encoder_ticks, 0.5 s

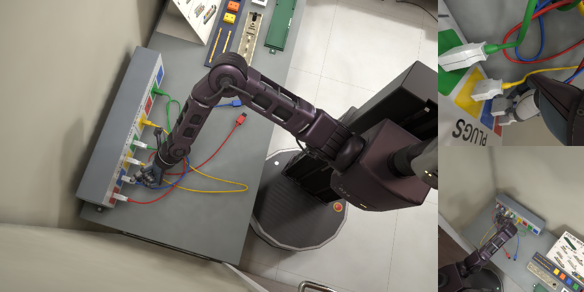R joints -17 113 -33 102 162 13 164, 440 -550 872, 85 -50 -14, 4 34 -94, 4, tips 6 29 104, 14 54 107, 5 38 53, -8 35 47, -18 35 43. Torso joints 590. Base. Camera 474 -284 1915, -26 -11 -96, -59 80 6
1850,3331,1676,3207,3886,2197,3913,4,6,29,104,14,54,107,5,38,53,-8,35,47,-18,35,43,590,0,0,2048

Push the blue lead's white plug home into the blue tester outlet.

1844,3332,1681,3207,3889,2200,3912,18,12,16,105,13,62,106,5,36,58,-8,34,53,-17,33,50,590,0,0,2048
